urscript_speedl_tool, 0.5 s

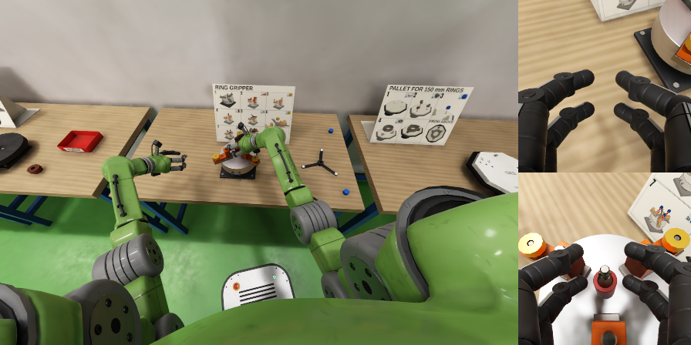R -110 596 552, -64 63 44, 56 0 83, 38, tips 18 -27 147, 18 27 147, -18 26 146, -18 -26 147. L -349 601 477, 33 64 69, 90 0 -43, 19, tips 18 18 147, 18 -18 147, -18 -18 147, -18 18 146. Base. Camera 743, 0 83 56, 100 0 0

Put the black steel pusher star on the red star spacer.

speedl(in_tool([0.025, 0.043, -0.099, -0.14, -0.16, 0.16]), a=5) # right
rq_move(201) # right
set_thumb([0.000, 0.012, 0.000]) # right
set_index([0.000, -0.010, 0.000]) # right
set_middle([0.000, -0.008, 0.000]) # right
set_ring([0.000, 0.009, 0.001]) # right
speedl(in_tool([0.000, 0.000, 0.000, 0.00, 0.00, 0.00]), a=5) # left
rq_move(215) # left
set_thumb([0.000, 0.000, 0.000]) # left
set_index([0.000, 0.000, 0.000]) # left
set_middle([0.000, 0.000, 0.000]) # left
set_ring([0.000, 0.000, 0.000]) # left
set_base([0.000, 0.000, 0.000])
